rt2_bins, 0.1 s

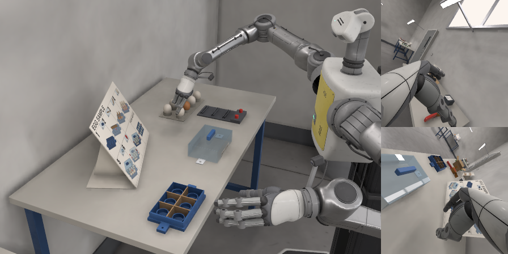R 662 -330 135, 33 -1 -94, 17 99 5, 30, tips 13 19 134, 17 83 135, 7 47 80, -11 44 72. L 430 577 373, 89 -37 -26, -44 -86 -27, 104, tips 9 10 133, 25 -112 135, 7 -113 135, -11 -113 131. Base. Camera 460 1280 936, 8 -87 -48, -100 -10 1

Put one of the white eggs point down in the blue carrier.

0 130 109 127 127 125 128 181 128 128 128 128 128 128 128 128 128 128 128 128 128 128 128 128 128 128 0 128 128 128 128 128 128 128 128 128 128 128 128 128 128 128
